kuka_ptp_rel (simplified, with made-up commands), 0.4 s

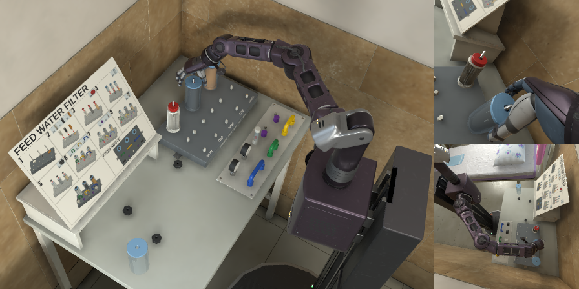R joints 90 63 -111 58 124 -41 -39, 570 -446 149, 1 0 -100, 95 31 1, 74, tips 12 -4 105, 20 83 106, 6 83 105, -8 34 55, -18 34 48. Torso joints 681. Base. Camera 164 738 1475, 14 -58 -80, -94 -33 7

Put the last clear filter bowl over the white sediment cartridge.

PTP_REL {A1 14.06, A2 2.57, A3 -8.33, A4 16.05, A5 -11.80, A6 -0.12, A7 18.45}
